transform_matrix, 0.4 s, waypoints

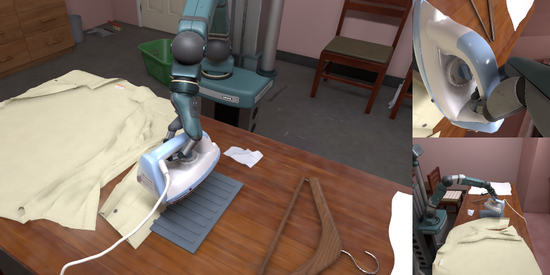R 676 217 188, 46 -42 -78, 27 91 -32, 0, tips 16 41 122, 21 53 123, 4 54 124. Camera 1136 580 662, -70 -40 -59, -51 86 3
matrix: -0.844 0.274 0.461 0.676 0.066 0.906 -0.418 0.217 -0.532 -0.322 -0.783 0.188; gripper: 0.000; thumb: 0.016 0.041 0.122; index: 0.021 0.053 0.123; middle: 0.004 0.054 0.124

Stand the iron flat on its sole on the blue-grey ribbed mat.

matrix: -0.847 0.196 0.494 0.674 -0.003 0.928 -0.373 0.283 -0.532 -0.317 -0.785 0.159; thumb: 0.016 0.047 0.120; index: 0.020 0.048 0.121; middle: 0.005 0.051 0.123
